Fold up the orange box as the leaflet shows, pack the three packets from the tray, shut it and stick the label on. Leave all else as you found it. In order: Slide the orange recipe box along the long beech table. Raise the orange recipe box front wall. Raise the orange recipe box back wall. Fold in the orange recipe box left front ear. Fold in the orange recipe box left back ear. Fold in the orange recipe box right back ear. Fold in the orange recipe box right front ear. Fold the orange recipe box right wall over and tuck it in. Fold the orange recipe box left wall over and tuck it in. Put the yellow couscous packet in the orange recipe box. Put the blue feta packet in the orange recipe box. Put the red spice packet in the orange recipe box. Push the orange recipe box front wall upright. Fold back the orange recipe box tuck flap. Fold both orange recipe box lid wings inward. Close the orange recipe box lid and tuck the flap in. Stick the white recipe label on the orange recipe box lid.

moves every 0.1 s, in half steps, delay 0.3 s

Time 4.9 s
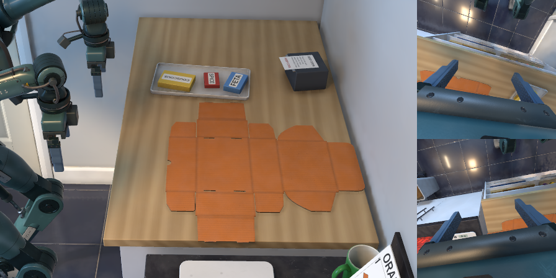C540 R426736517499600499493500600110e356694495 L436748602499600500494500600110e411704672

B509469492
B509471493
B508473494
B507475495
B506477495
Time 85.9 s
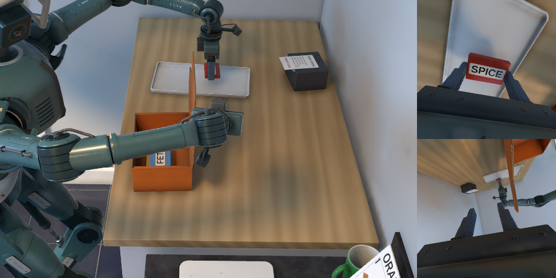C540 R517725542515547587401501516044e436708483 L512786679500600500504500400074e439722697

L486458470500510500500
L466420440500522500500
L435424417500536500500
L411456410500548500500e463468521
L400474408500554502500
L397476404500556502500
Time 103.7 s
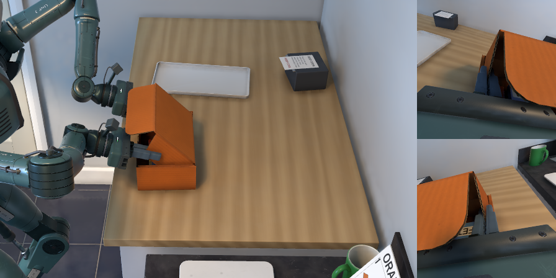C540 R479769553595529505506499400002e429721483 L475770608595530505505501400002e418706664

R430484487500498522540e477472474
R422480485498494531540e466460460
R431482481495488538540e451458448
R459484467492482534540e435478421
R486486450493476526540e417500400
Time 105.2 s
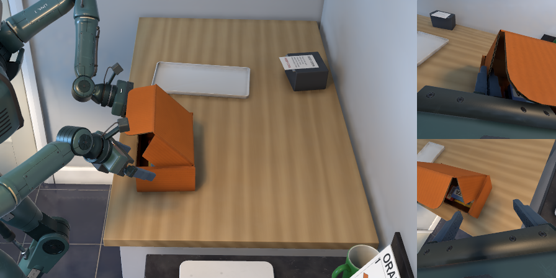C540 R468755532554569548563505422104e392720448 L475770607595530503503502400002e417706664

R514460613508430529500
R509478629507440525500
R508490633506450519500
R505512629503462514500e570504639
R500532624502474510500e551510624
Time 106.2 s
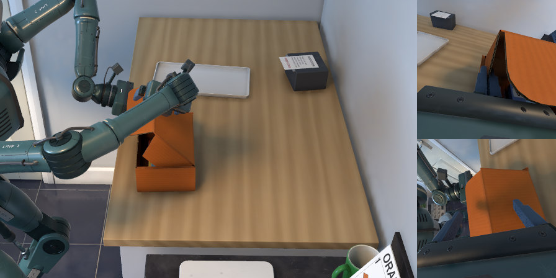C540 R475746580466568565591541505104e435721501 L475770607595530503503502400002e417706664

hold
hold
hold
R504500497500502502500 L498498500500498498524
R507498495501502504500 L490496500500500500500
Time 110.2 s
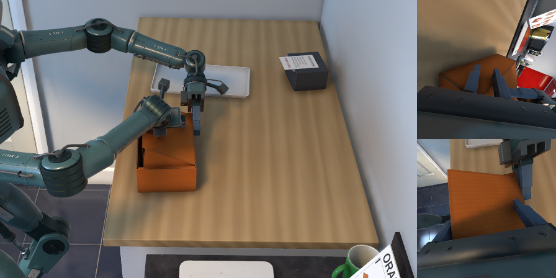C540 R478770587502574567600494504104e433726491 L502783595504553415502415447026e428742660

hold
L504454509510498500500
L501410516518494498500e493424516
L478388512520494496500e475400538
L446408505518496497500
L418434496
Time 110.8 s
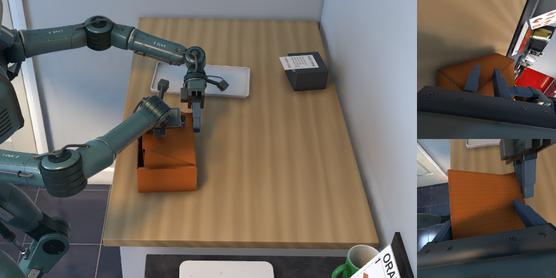C540 R478771587502574567600493504104e433726491 L502780596504555416503416445026e428740660

L402464491
R498498500 L427500492
R494490499498502500500 L463522497
R492472489495516505500 L487528498
R493454477490530510500 L494522499
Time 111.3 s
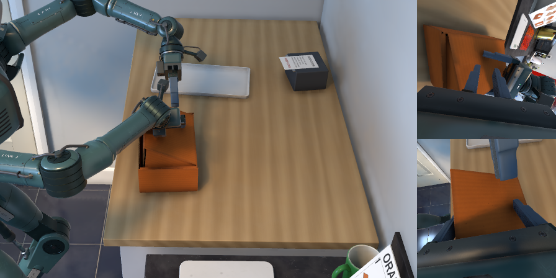C540 R478770587503574567600492504104e433726491 L486759596508564424503423436026e417720675

R497440456485550517500 L492530500
R508444435480564522500 L488542500
R525464418478570523500 L488548500
R537488407476572525500e469440498 L490544502
R541502400478572525500e476452505 L492528502
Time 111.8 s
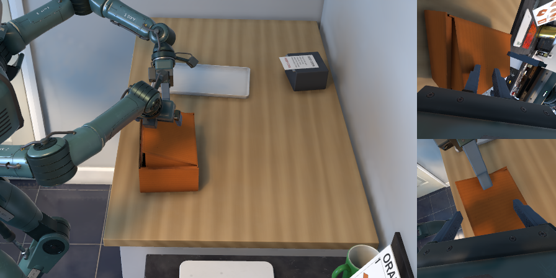C540 R477760580513580559597501477104e429715488 L480765596508564423503423436026e414721679

R541504400478572525500 L497508507504500499500
R541504400478570523500 L502466530511504496500
R543504400476572523500 L508430564520508490500
R543504398476572525500 L519430596535514479500
R539504407480566522500e520512529 L525460615549518472500e477446498
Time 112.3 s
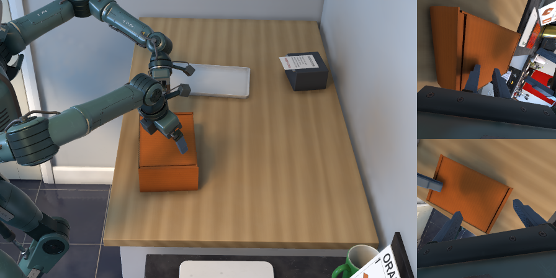C540 R486758555522593529562510422104e422701487 L478771597508565424502424435026e413724681

R531504429483552518500e521520522 L529476627557520468500
R518504456490532510500e517518513 L529478629559522468500
R508502480495514505500e509510506 L530478631561522468500
L531480628561522468500
L533482626559522468500
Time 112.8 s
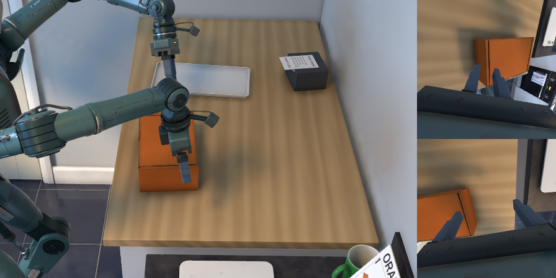C540 R495758532512599502510501400104e425701493 L484759624516586452477456413026e407712682

L534486630559522468500
L538492629559522466500e476508525
L541498624559522466500e477520529
L543504626559522468500e480532533
L543504624559522468500e480534533
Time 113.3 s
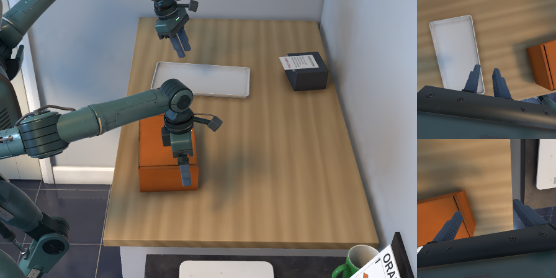C540 R496759531510599501506500400104e426702494 L493754658538592495454515412026e401706684

L545506626559522466500e478544535
L545506626559522466500e480546533
L546506628559522466500e482556532
L542504620557520466500e487552525
L533504597546516475500
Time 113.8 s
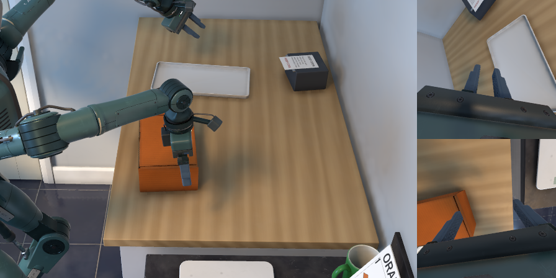C540 R496759531510599501507500400104e426703494 L505755691566569528452568445026e396714692

L523504563531512482500
L512500530516506491500
L504502511
L502500500
hold
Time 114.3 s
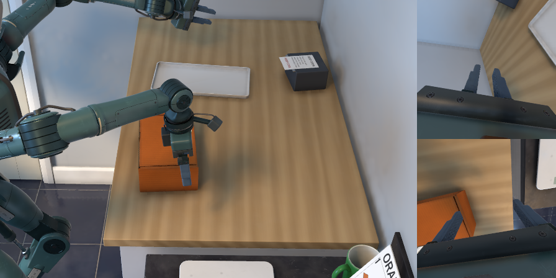C540 R496759531510599501507500400104e426703494 L513756715584538539465592484026e393724698

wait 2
B502502495
B506508482
R500500500 B512515464
B517522448
B520525438
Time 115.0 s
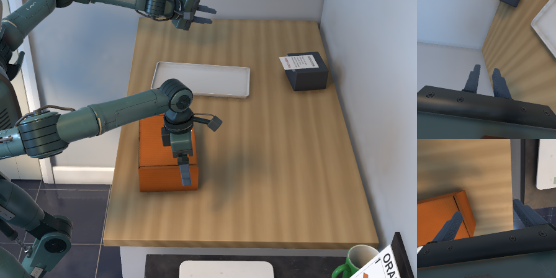C540 R496758531510599501506500400104e426703494 L514756715584538539466593485026e394725698

B520526438
B517522446
B513517459
B507509477
hold
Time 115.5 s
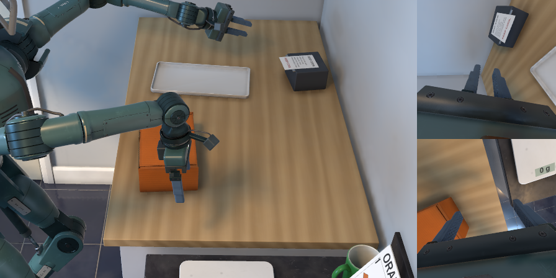C540 R494759515510599499488500401104e418703491 L546756693590538523463593491026e424725698

hold
hold
hold
hold
hold
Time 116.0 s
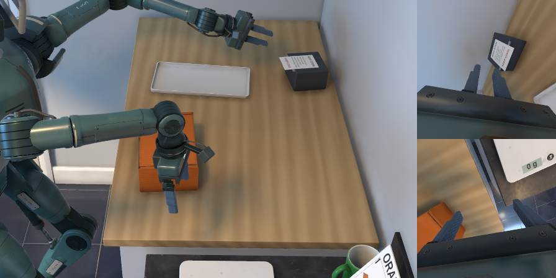C540 R492758508510599498480500402104e415703491 L558756682591538516463593494026e437725696

L502506500
L510534498
L518564498
L522582500500502500500
L528582499
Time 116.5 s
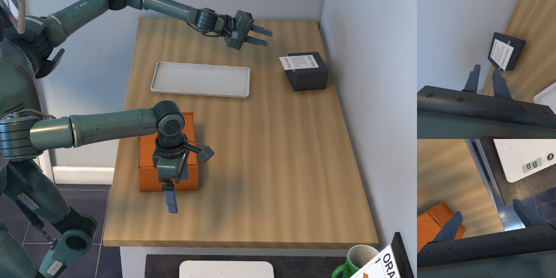C540 R492758508510599498480500402104e415703491 L558757682591538515463593494026e437725696

L539572500
L552560504
L550536506
L540514506
L521498504
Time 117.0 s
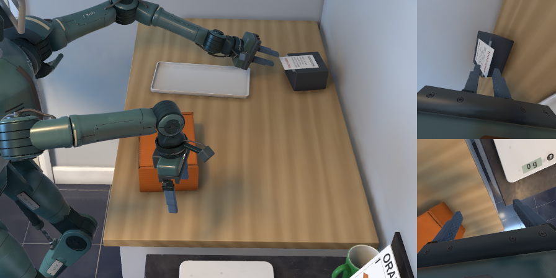C540 R492758509510599498480500402104e415703491 L566776682591538515463593494026e444734690

hold
hold
hold
hold
hold
L498500500
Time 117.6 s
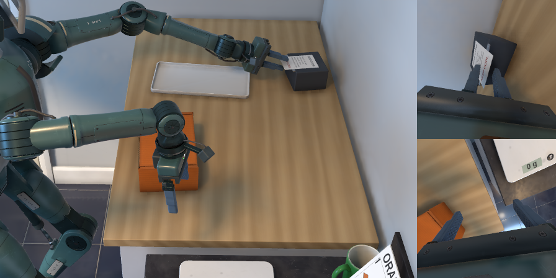C540 R492758508510599498480500402104e415703491 L573779683592537515463593494026e451738680

hold
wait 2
R500500500500500500460 L500500500500500500474
R500500500500500500460
R500500500500500500460
R500500500500500500460
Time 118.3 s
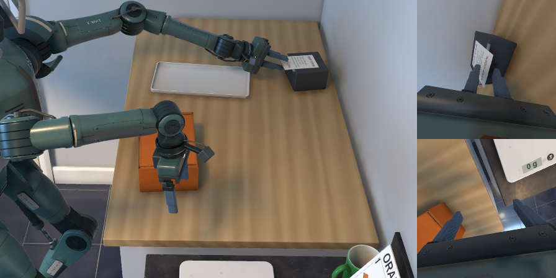C540 R492759508510599498480500402104e415703491 L573779683592537515463593494026e450738680

R500500500500500500460
R502500500500500500460 L500510500
R502502502500500500463
hold
hold
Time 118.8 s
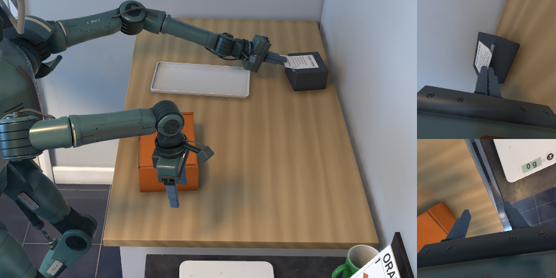C540 R492758508510599498480500402063e415702491 L573777683592536515465593494001e450738680

hold
hold
hold
L491494498
L477448496
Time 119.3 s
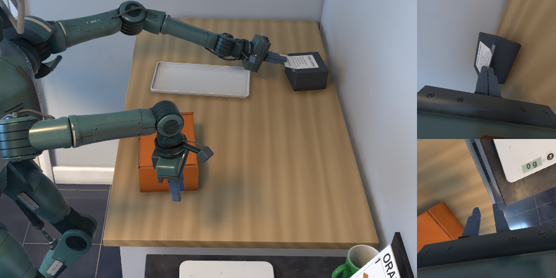C540 R492758508511599498480500402026e415703491 L573777683592535515465594494000e450738680

R501500504500498500500 L455416478499502506500
R498498511500496500500 L432420454e454438554
R503500518500494500500 L424458427499502506500e458460545
R506502521500494500500 L422484415e464480536
R504500520500494500500 L421494408499502504500
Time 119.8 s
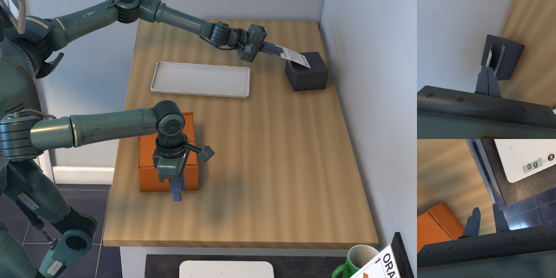C540 R492758509510599498481500402026e415703491 L567765680592538514463593494000e446731686

R502500520500494500500 L420496406
R504500522500494500500 L420496406498502502500
R504502522500494500500 L420496406498502502500e496488501
R504500520500494500500 L420498406499502504500e504482491
R502500520500492500500 L420498404499502504500e511482484
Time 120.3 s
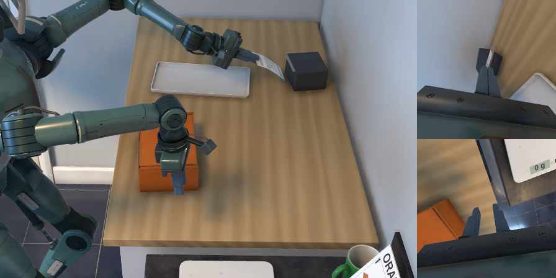C540 R493758514510599499487500401026e416703493 L545762658590541513459591495000e437725695

R504500520500492500500 L420498404499502504500e518484476
R504502520500494500500 L420500404e524482467
R504500520500494500500 L419498402498502502500e528478458
R502500520500494500500 L420498404499504504500e531476449
R502500520500494500500 L420496406e533474442
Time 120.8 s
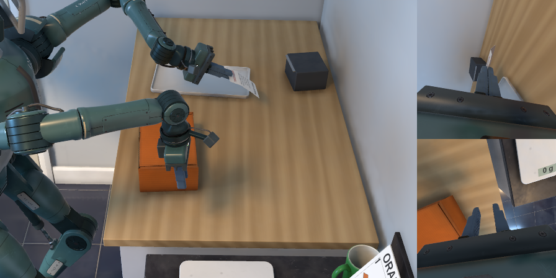C540 R494759520510599499493500400026e418703496 L524761634589545511456590495000e438721693

R504502520500494500500 L420498406499502504500e537476429
R504502520502494500500 L418500406499502504500e537478417
R504500520502494500500 L420498406499502504500e534478412
R504500520500492500500 L420498406499502504500e530480404
R504500520 L418498406499502504500e526482395
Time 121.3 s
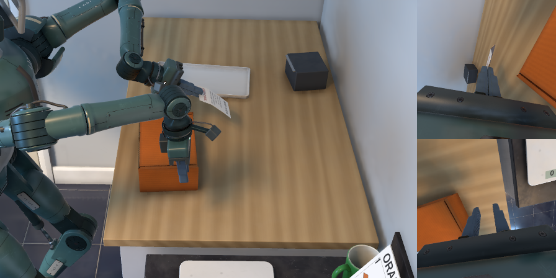C540 R495759525510599500498500400026e420703499 L502760609588547509453588495000e447715679

R502502520500494500500 L418498406499502504500e517476389
R502500520500494500500 L418498406499502504500e494450379
R503500518500494500500 L429498418e478442390
R502500512500496500500 L448498441500502502500e476456421
R502500508 L471500465e486476458
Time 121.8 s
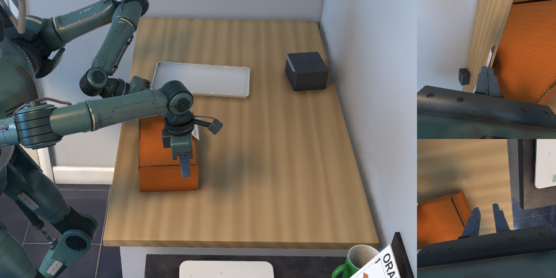C540 R496759530510599501504500400026e421703502 L480759585586550507450586496000e454709653

R501500504500498500500 L487500484e493488483
L497500496
hold
hold
hold
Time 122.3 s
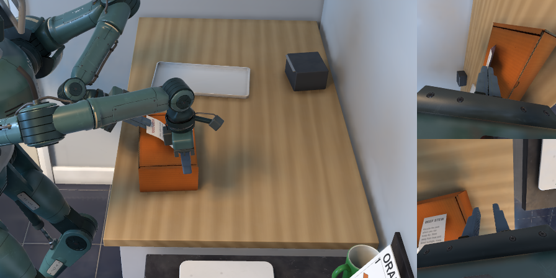C540 R496759532510599501507500400026e422704503 L470759574586551506449586496000e449700634

hold
hold
R500498498
hold
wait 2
R498502549 L502520502
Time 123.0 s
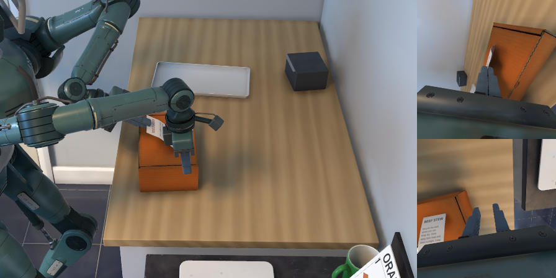C540 R496759532510599501507500400026e422704503 L471759574586551506449586496000e449700634

R493504599 L503538504
R493506628 L503548505
R494506624 L505548503
R493508620 L504542501
R492514616 L502534502
R494540593 L500520502
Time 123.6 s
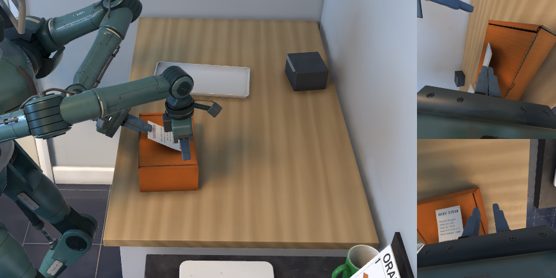C540 R496759548510599500507500400026e425704512 L471765575586551506449586496000e451703633

R496566564e512524542 L500508502
R498564531502500500500
R500542510
R500528500
R502520500
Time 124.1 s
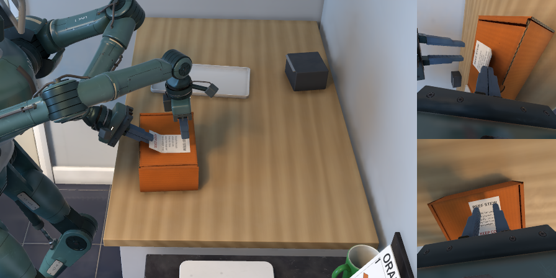C540 R495767574510600500507499400026e430708530 L472773575586551506449586496000e453707631

R504496499
R500474498
R473474497
R448488496
R458504496
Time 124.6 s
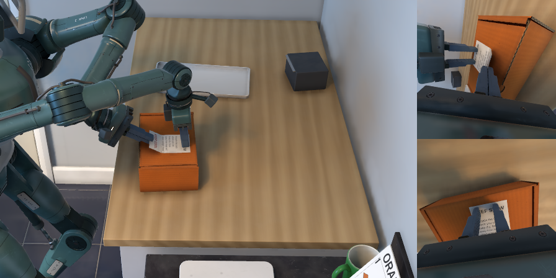C540 R495774576510599501507500400026e431711530 L472773575586551506449586496000e453707631

R484514499
R498522500
R498524500
R500516500
hold
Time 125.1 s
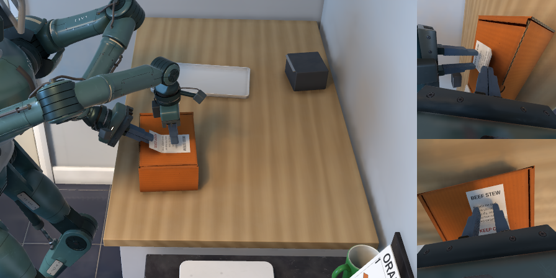C540 R487771575511599501507500400026e428705525 L472773575586551506449586496000e453707631

hold
R500504500 L500500500500500500516
L498502498
L489502498
R502500500 L477500498
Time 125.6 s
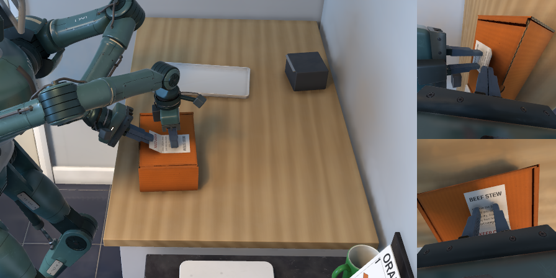C540 R487775575510599501507500400026e429706525 L472773575586551507449586497000e453707631

R504484499 L469498496e493488483
R502470500 L467494500498502502500e485474487
R475472499 L462474526499500515500e481456530
R450488496 L456456558498500529500e484454587
R457504498 L469450580496500533500e487466631
